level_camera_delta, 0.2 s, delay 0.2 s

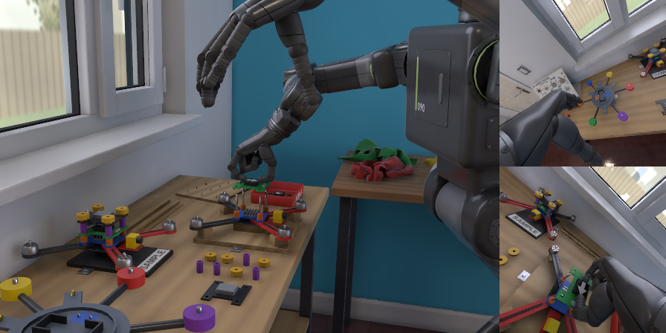R 11 317 1161, 0 100 0, -96 0 26, 14, tips 17 26 107, 17 66 108, 6 44 63, -10 42 56, -22 42 51. L 14 58 595, 0 100 0, 100 0 8, 96, tips 15 12 123, 21 -106 124, 4 -106 125, -13 -107 122, -28 -104 102. Camera 1194, 0 23 97, 100 -2 0

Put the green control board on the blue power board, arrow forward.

R500506499500500500486t500508497i502491496m500500500r500500500l501499501 L500500500
